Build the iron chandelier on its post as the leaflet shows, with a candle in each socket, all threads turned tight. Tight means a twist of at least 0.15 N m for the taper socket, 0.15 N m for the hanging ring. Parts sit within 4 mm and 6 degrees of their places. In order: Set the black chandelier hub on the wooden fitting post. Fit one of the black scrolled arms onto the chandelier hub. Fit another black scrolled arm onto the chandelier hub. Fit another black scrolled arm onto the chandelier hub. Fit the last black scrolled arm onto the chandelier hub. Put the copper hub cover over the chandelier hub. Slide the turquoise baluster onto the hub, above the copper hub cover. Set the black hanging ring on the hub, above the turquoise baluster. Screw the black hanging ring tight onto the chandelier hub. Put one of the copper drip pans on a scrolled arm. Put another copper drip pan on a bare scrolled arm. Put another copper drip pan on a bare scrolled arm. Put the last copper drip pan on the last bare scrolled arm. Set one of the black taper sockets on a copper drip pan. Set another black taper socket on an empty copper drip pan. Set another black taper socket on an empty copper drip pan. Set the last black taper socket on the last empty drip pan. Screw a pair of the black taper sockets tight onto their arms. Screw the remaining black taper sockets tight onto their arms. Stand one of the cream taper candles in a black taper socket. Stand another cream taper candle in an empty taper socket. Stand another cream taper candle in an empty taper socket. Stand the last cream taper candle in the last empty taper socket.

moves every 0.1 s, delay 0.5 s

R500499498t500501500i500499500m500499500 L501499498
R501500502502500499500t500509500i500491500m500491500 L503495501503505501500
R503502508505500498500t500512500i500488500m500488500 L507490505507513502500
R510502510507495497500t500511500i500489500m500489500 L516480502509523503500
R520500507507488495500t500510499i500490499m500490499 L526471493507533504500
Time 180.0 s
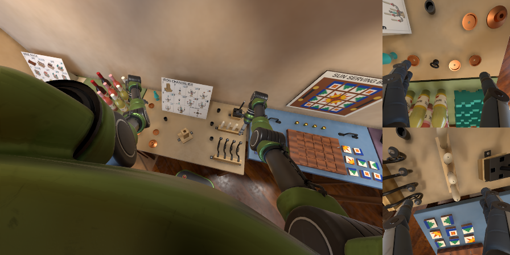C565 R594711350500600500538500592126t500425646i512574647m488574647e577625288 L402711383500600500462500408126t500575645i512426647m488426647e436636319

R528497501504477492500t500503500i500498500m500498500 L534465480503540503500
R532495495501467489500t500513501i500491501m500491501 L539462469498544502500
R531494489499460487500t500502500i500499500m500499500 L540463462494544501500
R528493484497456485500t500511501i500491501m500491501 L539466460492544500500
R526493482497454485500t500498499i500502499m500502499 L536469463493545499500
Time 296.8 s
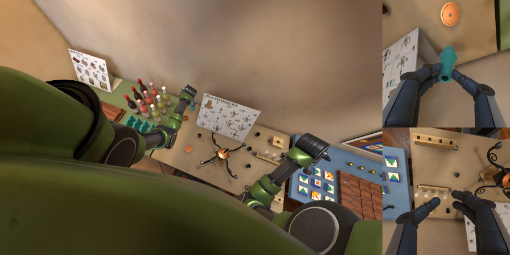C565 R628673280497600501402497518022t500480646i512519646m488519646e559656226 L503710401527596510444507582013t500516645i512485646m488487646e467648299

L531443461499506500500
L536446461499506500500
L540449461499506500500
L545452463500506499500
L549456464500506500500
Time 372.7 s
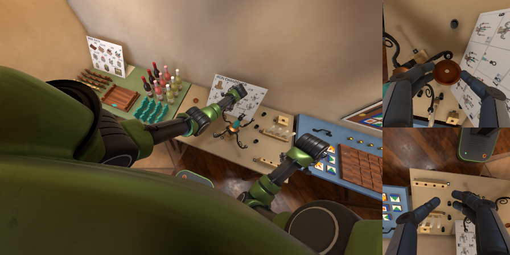C565 R627673280497600501402497518022t500480646i512519646m488519646e558656226 L570701385499600497521504598047t500534645i512471647m488470646e504625312

hold
hold
hold
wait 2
L498499499
hold
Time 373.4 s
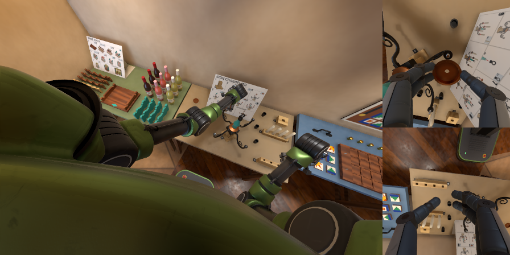C565 R627673280497600501402497518022t500480646i512519646m488519646e559656226 L570701385499600497521503598047t500534645i512471647m488470646e505625312

hold
hold
L498498499
hold
hold
L498499499
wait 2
L491504501
L484510502
L481515503
L485517502
L490515501
L495512500
L497509499
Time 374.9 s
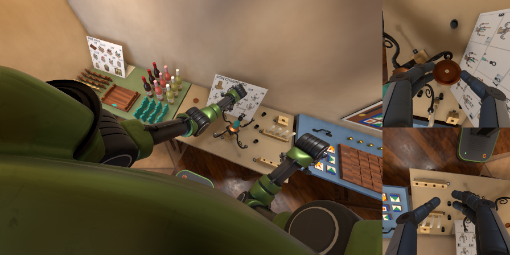C565 R627673280497600501402497518022t500480646i512519646m488519646e559656226 L568702385499600497521503598047t500534645i512471647m488470646e503626312

L499507499
L498507499
L499506499
L498505499
hold
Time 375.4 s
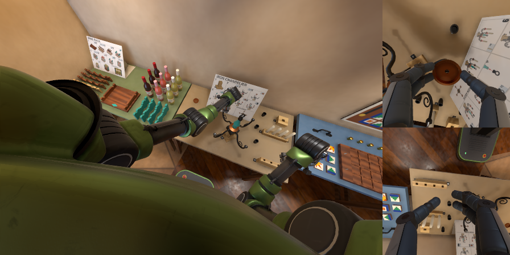C565 R627673280497600501402497518022t500480646i512519646m488519646e559656226 L565708386499600497521503598047t500534645i512471647m488470646e502627312

hold
hold
hold
hold
Lt500489498i500509498m500509498
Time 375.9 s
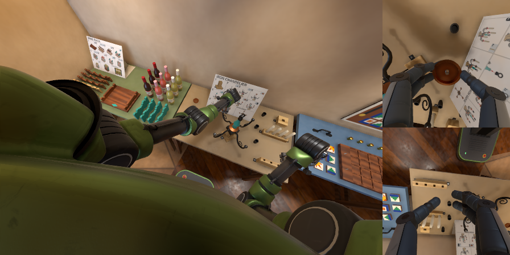C565 R627673280497600501402497518022t500480646i512519646m488519646e559656226 L565711386499600497521503598047t500534645i512471647m488470646e503625313

Lt500495499i500504499m500504499
Lt500501500i500499500m500499500
Lt500502500i500498500m500498500
Lt500503500i500497500m500497500
Lt500504500i500496500m500496500
Lt500511500i500487500m500488500
Lt500508500
Lt500505500
hold
L498498499
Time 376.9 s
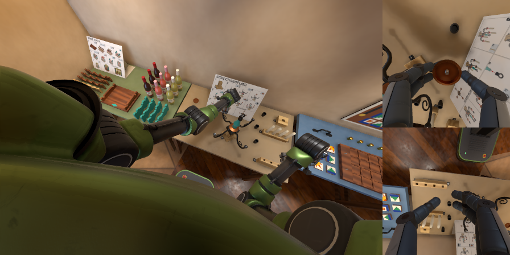C565 R627673280497600501402497518022t500480646i512519646m488519646e559656226 L565711386499600497521503598052t500537645i512468647m488467646e503625313

L498490499
L497480499500499500500
L488475499500495500500
L475476499500489500500
L460491499500483500500
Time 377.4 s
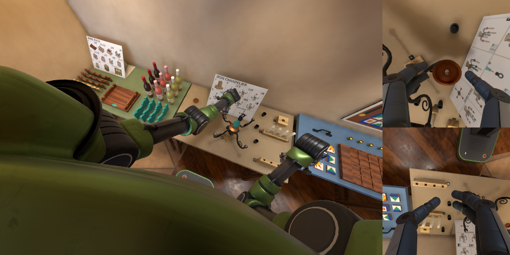C565 R627673280497600501402497518022t500480646i512519646m488519646e559656226 L565711386499600497521503598072t500545645i512456647m488456647e503625313

L449508500500478500500
L443524501500475500500
L441531501500474500500
L441533501500474500500
L440532501500475500500
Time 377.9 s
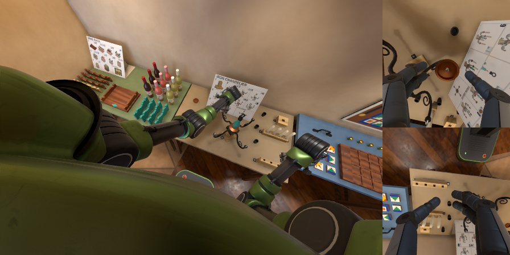C565 R627673280497600501402497518022t500480646i512519646m488519646e559656226 L560704386500600497514503599072t500545645i512456647m488456646e497632309

L440530501500477501500
L441527501500479501500
L448523500500484501500
L457517500500488500500
L471511499500493500500
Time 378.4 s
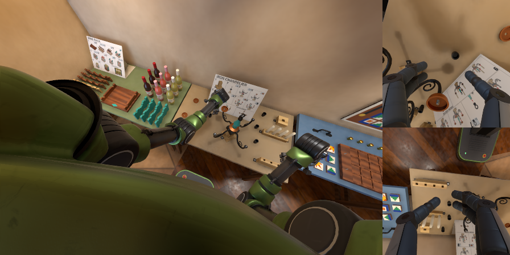C565 R627673280497600501402497518022t500480646i512519646m488519646e559656226 L538714386501600497479503598072t500545645i512456647m488456646e486640305

L484505499
hold
hold
hold
hold
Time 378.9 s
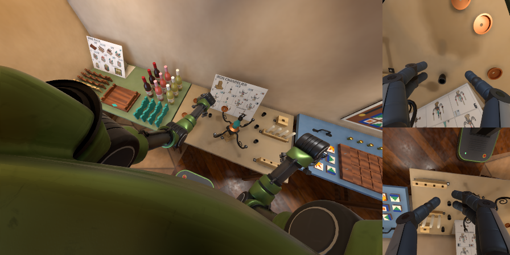C565 R628673280497600501402497518022t500480646i512519646m488519646e559656226 L517724387502600497455504589072t500545645i512456647m488456646e478644303

hold
hold
L500499500
hold
hold
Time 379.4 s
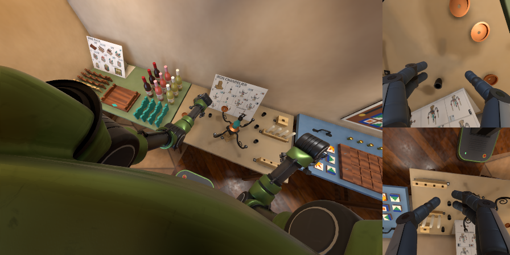C565 R628673280497600501402497518022t500480646i512519646m488519646e559656226 L515725387502600497454504589072t500545645i512456647m488456646e477645303

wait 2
B505495500
B515484500
B525474500
B530469500
B528471500
B521478500
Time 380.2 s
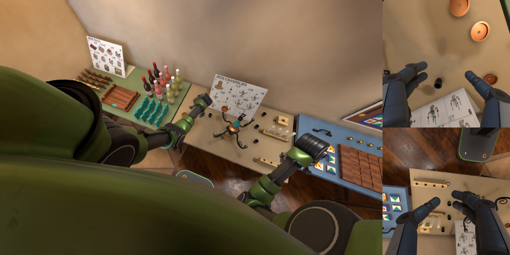C565 R628673280497600501402497518022t500480646i512519646m488519646e560656227 L515725387502600497454504589072t500545645i512456647m488456646e479644303

hold
hold
hold
hold
hold
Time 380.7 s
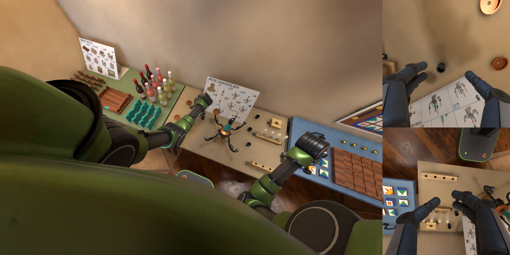C565 R626674280496600500402496518022t500480646i512519646m488519646e555656225 L513726387501600497454503589072t500545645i512456647m488456646e474644301

L508502503500500501500
hold
hold
hold
hold
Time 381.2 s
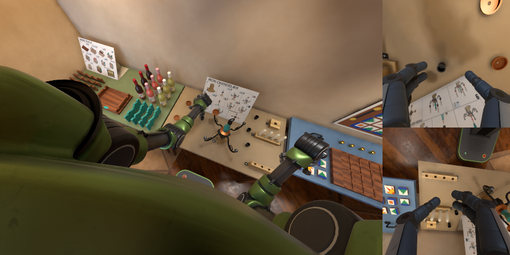C565 R629672281497600501402497518022t500480646i512519646m488519646e562656228 L517725388502600497454504589072t500545645i512456647m488456646e481644304

hold
hold
hold
hold
L489504500
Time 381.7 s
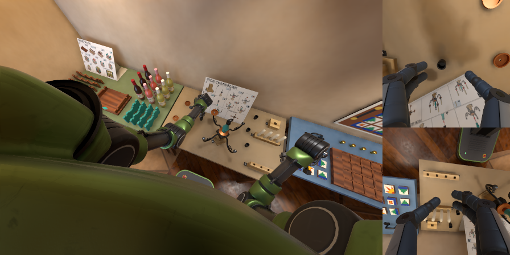C565 R627673280497600501402497518022t500480646i512519646m488519646e558656226 L515725387501600497454503589072t500545645i512456647m488456646e477645302

L474509499
L458514499
L448518500
L442521501
L439523502
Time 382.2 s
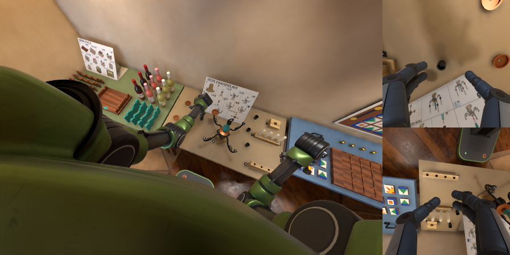C565 R627673280497600501402497518022t500480646i512519646m488519646e559656226 L514725387501600497454503589072t500545645i512456647m488456646e477644302

L439523502
L439523502
L440522501
L443521500
L451518500
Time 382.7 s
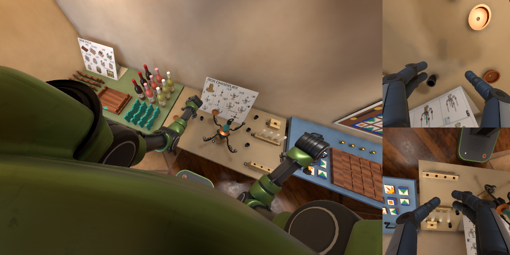C565 R628673280497600501402497518022t500480646i512519646m488519646e559656227 L495733388502600497454504589072t500545645i512456647m488456646e469648299

L462514500
L476508500
hold
hold
hold
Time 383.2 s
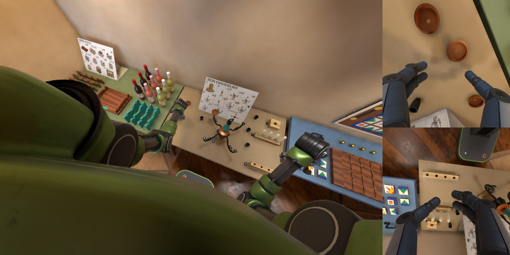C565 R628673280497600501402497518022t500480646i512519646m488519646e559656227 L471742389502600497454504589072t500545645i512456647m488456646e461649298

hold
hold
hold
hold
L500510502
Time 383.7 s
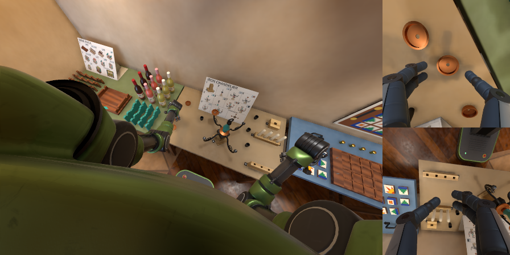C565 R628673280497600501402497518022t500480646i512519646m488519646e559656226 L465744389502600497454503589072t500545645i512456647m488456646e459649298

L499520504
L499526504
L499526501
L500518499
L500509498500500500500
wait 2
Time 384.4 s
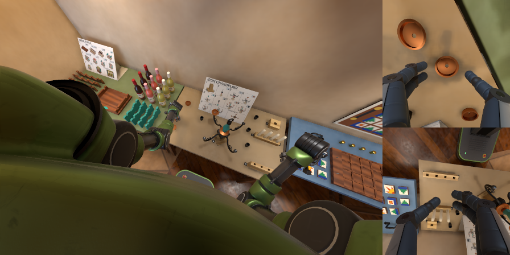C565 R628673280497600501402497518022t500480646i512519646m488519646e559656227 L465749390501600497454503589072t500545645i512456647m488456646e460647304

hold
hold
Lt500494500i500505500m500505500
hold
Li500505500m500505500
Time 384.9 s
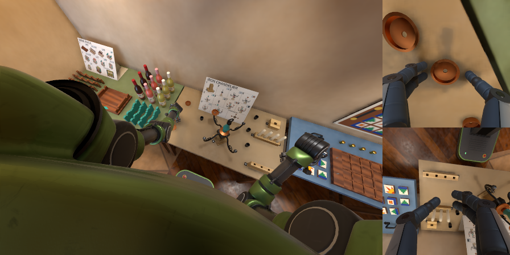C565 R628673280497600501402497518022t500480646i512519646m488519646e559656227 L465754390501600497454503589072t500546645i512456647m488456646e461645309

Lt500495500i500505500m500505500
Lt500495500i500505500m500505500
Lt500495500i500505500m500505500
Lt500495500i500505500m500505500
Lt500495500i500505500m500505500
Li500505500m500505500
Lt500495501i500505500m500505500
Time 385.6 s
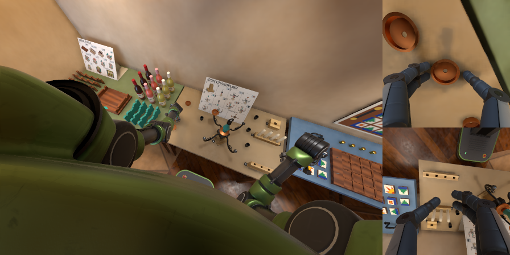C565 R628673280497600501402497518022t500480646i512519646m488519646e559656227 L465754390501600497454503589060t500540645i512463647m488463647e461645308

Lt500500501i500505500m500501500
Lt500497500i500502500m500502500
Lt500492498i500506498m500506498
Lt500486497i500509498m500510498
Lt500486497
Lt500486497i500510498m500510498
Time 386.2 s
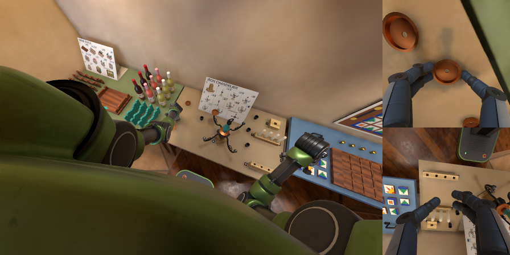C565 R628673280497600501402497518022t500480646i512519646m488519646e559656227 L465754390501600497454503589050t500536646i512469647m488469647e461645308

L500493499
L500481499i500511498
L505466495
L514454485
L526450473
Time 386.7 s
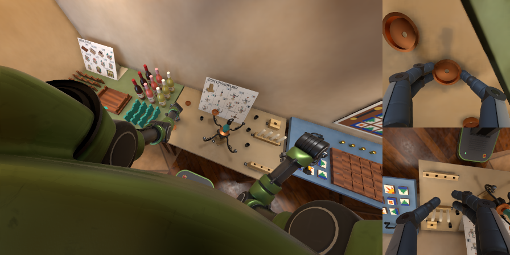C565 R628673280497600501402497518022t500480646i512519646m488519646e559656226 L465754390501600497454503589047t500534645i512470647m488470646e461645308

L536453463
L542458457
L546462455
L547464454
L548465453
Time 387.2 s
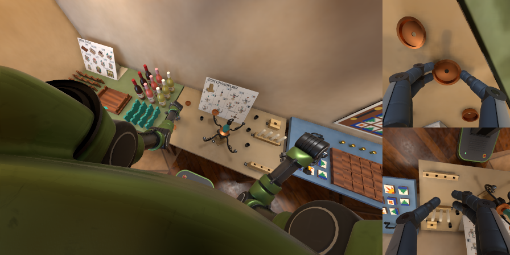C565 R628673280497600501402497518022t500480646i512519646m488519646e559656226 L468743388501600497453503588047t500534645i512470647m488470646e460651294

L548465453
L548466453
L548466452
L548467452
L548467452
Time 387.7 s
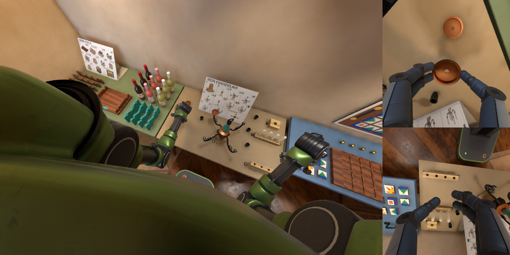C565 R628673281497600501402497518022t500480646i512519646m488519646e559656227 L485727371501600498454503589047t500534645i512470647m488470646e459655277

L548468453
L548470453
L548472453
L544477457
L537485463
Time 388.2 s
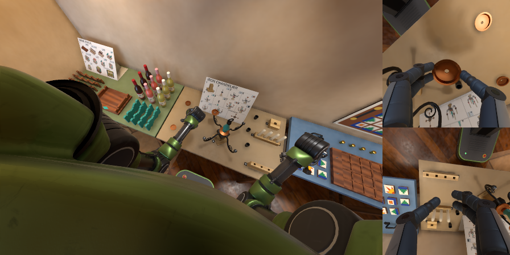C565 R628673281497600501402497518022t500480646i512519646m488519646e559656227 L505713352501600498454503589047t500534645i512470647m488470646e458656270

L526491474
L515496485
hold
hold
hold
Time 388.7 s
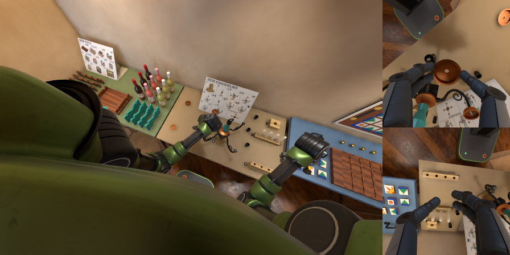C565 R628673281497600501402497518022t500480646i512519646m488519646e559656227 L524702334501600498454503589047t500534645i512470647m488470646e462655270

hold
hold
hold
hold
L491505496
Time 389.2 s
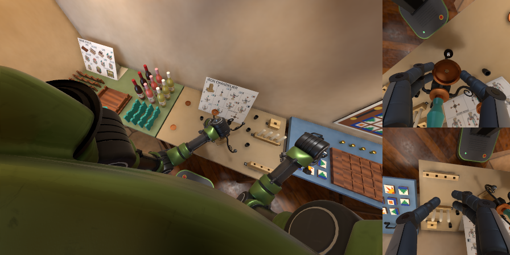C565 R628673281497600501402497518022t500480646i512519646m488519646e559656227 L529701329501600497454503589047t500534645i512470647m488470646e463655271

L483510492500500501500
L481516491
L483518492499500501500
L490516495
L494513497
L498510499
L499509499
L499508499
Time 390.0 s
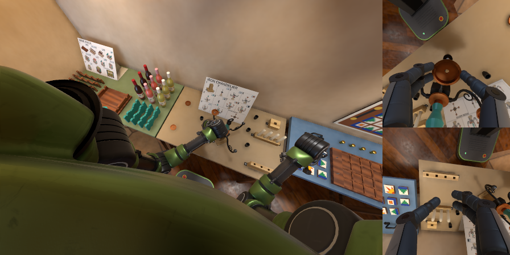C565 R628673281497600501402497518022t500480646i512519646m488519646e559656227 L525704327501600497454503589047t500534645i512470647m488470646e459656268

L499507499
L499505499
hold
hold
hold
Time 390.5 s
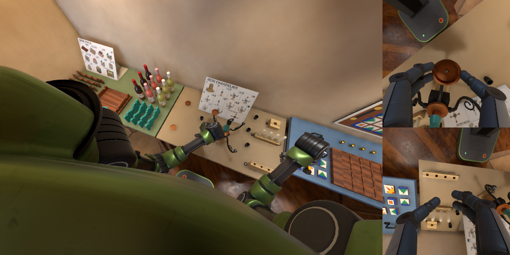C565 R628673281497600501402497518022t500480646i512519646m488519646e559656227 L523710326500600496454504588047t500534645i512470647m488470646e458656268

hold
Lt500493499i500506499m500506499
Lt500499500i500501500m500501500
Lt500501500i500499500m500499500
Lt500502500i500497500m500497500
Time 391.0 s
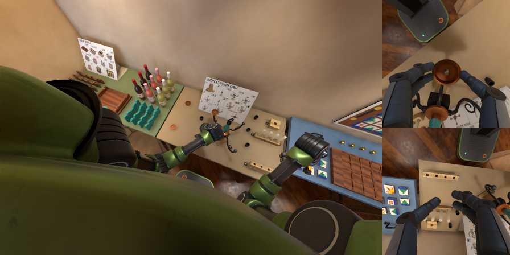C565 R628673281497600501402497518022t500480646i512519646m488519646e559656227 L524711326500600496454504589047t500534645i512470647m488470646e458656268

Lt500503500i500496500m500496500
Lt500507500i500491500m500491500
Lt500510500i500488500m500489500
Lt500507500i500491500
hold
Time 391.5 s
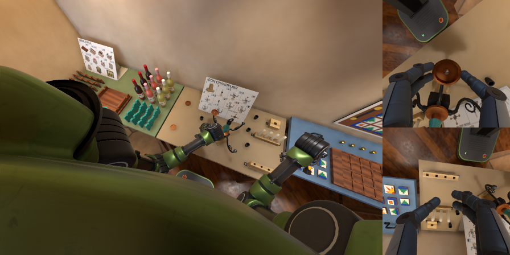C565 R628673281497600501402497518022t500480646i512519646m488519646e559656227 L524711326500600496454504589051t500536645i512468647m488468646e458656268

hold
L499494499
L498483500
L492473504500498500500
L479468511500494500500
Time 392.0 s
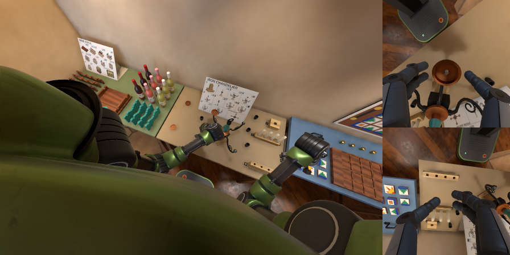C565 R628673281497600501402497518022t500480646i512519646m488519646e559656227 L524711326500600496454504589071t500545645i512457647m488457646e458656268

L465475520500490500500
L452492528501488500500
L444510533501486500500
L441523534501485500500
L442531534500485500500
L443536533501485500500
